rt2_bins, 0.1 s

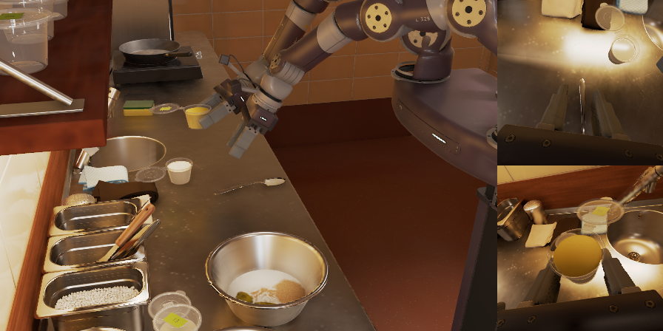R 550 -366 153, 86 18 -48, 20 -98 -1, 57. L 488 -228 128, 53 -5 -84, -7 -100 1, 35. Camera 697 915 676, -18 -87 -46, -98 21 0

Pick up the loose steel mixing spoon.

0 128 114 128 128 129 121 117 120 121 120 129 134 138 152
